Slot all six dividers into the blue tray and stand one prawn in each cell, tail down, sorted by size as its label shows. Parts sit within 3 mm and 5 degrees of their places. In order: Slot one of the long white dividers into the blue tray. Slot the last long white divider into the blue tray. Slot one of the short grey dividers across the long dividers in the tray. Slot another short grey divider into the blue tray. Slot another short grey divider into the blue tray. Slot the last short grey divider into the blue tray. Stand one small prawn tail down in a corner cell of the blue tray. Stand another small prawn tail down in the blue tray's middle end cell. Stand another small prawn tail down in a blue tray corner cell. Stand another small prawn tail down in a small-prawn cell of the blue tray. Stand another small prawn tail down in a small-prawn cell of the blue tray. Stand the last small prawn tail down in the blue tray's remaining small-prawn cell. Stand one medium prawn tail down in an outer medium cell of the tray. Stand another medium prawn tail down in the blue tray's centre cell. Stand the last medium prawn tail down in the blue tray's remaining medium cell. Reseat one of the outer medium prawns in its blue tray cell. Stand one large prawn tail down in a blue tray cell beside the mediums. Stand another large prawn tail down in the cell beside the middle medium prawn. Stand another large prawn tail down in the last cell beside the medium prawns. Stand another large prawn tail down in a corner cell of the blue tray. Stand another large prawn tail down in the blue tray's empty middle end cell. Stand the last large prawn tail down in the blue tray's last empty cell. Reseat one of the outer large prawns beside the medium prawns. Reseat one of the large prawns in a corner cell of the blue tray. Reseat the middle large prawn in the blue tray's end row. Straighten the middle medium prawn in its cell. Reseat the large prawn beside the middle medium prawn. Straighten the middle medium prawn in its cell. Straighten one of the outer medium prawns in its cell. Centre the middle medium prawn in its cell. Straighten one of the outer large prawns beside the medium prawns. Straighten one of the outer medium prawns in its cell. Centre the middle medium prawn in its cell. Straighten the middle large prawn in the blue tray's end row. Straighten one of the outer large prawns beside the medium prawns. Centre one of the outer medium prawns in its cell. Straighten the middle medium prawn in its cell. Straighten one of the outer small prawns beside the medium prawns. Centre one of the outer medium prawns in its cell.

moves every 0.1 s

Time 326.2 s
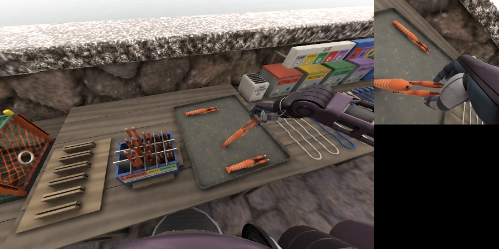C550 R567592331500600500479500598017t513519604i513560605m505538554r491536548l482535543e615547256 E499550

R475481495
R477487495
R477487495
R477483495
R479468495500497500500
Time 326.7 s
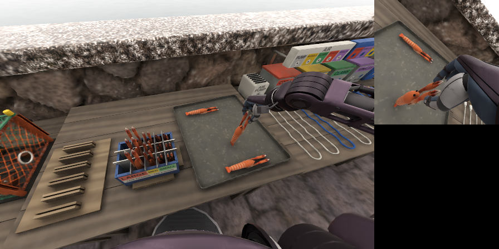C550 R556583329500600500479500598017t513519604i513560605m505538554r491536548l482535543e612542262 E499550

R480453494500493500500
R472447490501484499500
R460449486501476499500e488472512
R452452483501471498500
R450452482501469498500
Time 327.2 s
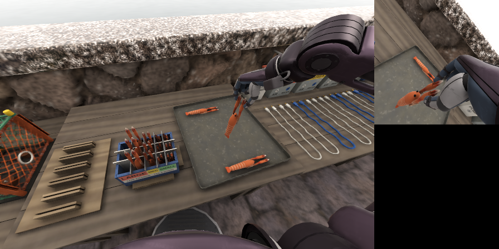C550 R540560324502600502452499588017t513519604i513560605m505538554r491536548l482535543e607530268 E499550

R449452482501468498500
R450453482501469499500
R450454482502469499500
R449457482502468499500e467473521
R445465480502466500500
